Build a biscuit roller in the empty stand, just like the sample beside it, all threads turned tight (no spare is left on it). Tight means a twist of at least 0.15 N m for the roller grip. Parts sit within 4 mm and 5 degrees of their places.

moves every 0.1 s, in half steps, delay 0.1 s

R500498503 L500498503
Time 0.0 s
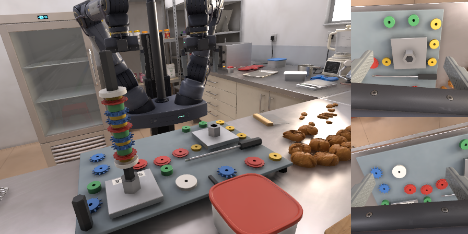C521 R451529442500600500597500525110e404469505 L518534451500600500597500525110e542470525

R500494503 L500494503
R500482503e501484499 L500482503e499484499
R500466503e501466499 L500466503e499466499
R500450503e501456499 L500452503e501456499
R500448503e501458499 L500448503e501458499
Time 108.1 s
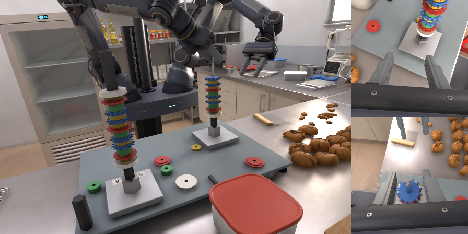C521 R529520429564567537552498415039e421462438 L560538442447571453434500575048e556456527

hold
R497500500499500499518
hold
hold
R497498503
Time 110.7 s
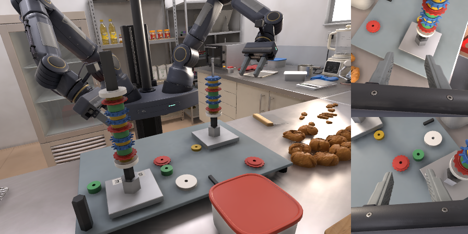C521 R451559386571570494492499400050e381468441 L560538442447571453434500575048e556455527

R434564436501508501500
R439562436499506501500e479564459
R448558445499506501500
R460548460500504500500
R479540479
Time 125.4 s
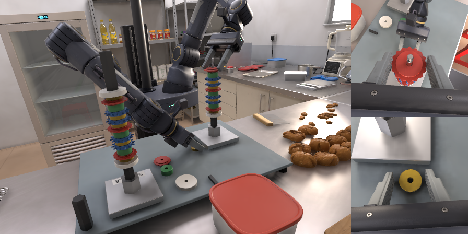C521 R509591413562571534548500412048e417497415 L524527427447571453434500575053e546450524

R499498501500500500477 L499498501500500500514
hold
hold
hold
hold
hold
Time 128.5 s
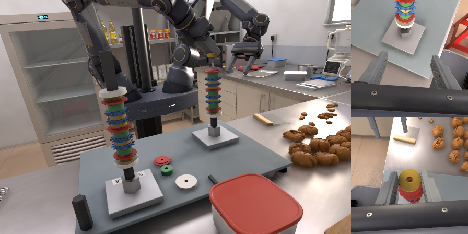C521 R527515429560571537552500415035e422459442 L553538459447571453434500575067e545449534

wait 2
R497502500
R499504501
R499506501
R499506501
R496506501
R496508501
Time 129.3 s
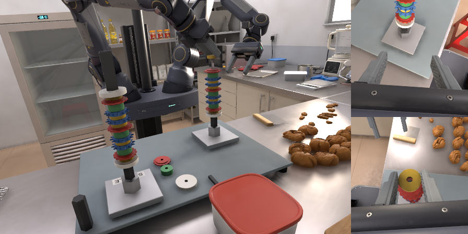C521 R527516429560571537552500415035e422460441 L553538459447571453434500575067e545449534

R497508500
R499506501
hold
hold
hold
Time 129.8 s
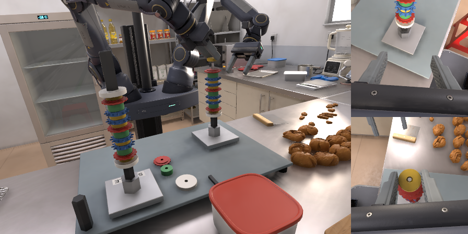C521 R527518429560571537552500415035e422460441 L553538459447571453434500575067e545449534

R497510503
R497524503
R497532500
R496532499500500500513
R496534501
R496532501
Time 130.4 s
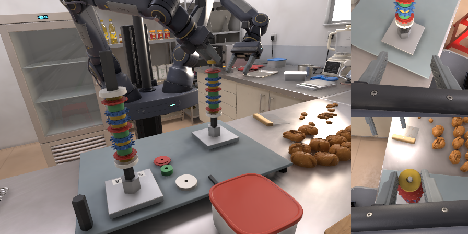C521 R527521429562569537552498415035e422461440 L553538459447571453434500575067e545449534

hold
hold
hold
R496498499
R482496490
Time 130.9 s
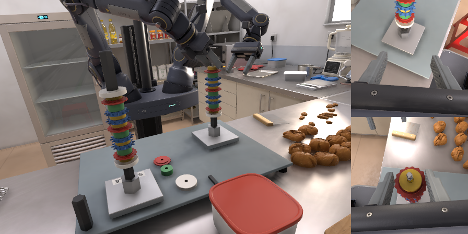C521 R527525429561571537552500415048e423462439 L553538459447571453434500575067e545449534

R465494479
R445496462500506500500e460500497
R435500449500512503524e455498500
R443508441499522504500
R456518436497532506500
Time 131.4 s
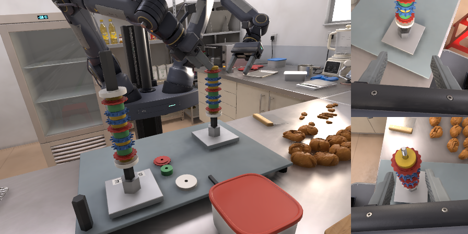C521 R517524422562571534548500412048e415461439 L553538459447571453434500575067e545449534

R469534438497536506500
R476546442497536506500
R480558443499538507500
R483566446499538507500
R487572448499538507500
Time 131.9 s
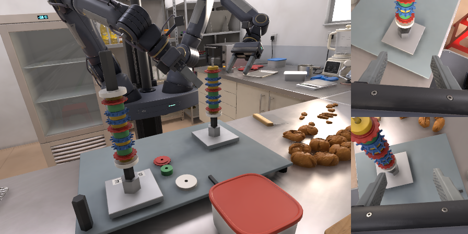C521 R509536404565575510515500401072e413461440 L553538459447571453434500575067e545449534

R487576448499538507500
R486576449500538508500
R484572448500538508500
R483568446499538507500
R480566443500538506500
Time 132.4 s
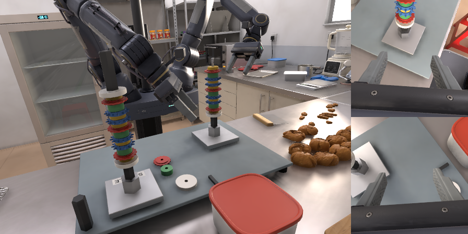C521 R505556389559580489480500402072e422464436 L553538458447571453434500575067e545449534

R477560438501538507500
R476554436501536507500
R475554438503536506500
R473552439503536506500
R477546449501530504500
